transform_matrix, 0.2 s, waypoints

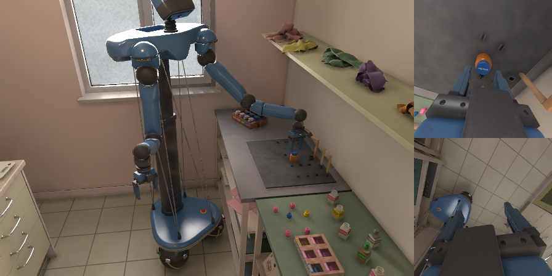R 336 -470 992, 5 -5 -100, 0 -100 5, 94. L 631 420 960, 0 0 -100, 39 92 0, 54. Base. Camera 1359 -1067 1947, -61 61 -50, 71 70 -2
right matrix: 0.999 -0.001 0.051 0.336 0.001 -0.999 -0.048 -0.470 0.051 0.048 -0.998 0.992; gripper: 0.094
left matrix: -0.922 0.388 -0.002 0.631 0.388 0.922 -0.002 0.420 0.001 -0.002 -1.000 0.960; gripper: 0.054
base: 0.000 0.000 0.000

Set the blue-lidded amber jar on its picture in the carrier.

left matrix: -0.918 0.396 -0.002 0.632 0.396 0.918 -0.002 0.421 0.001 -0.003 -1.000 0.949
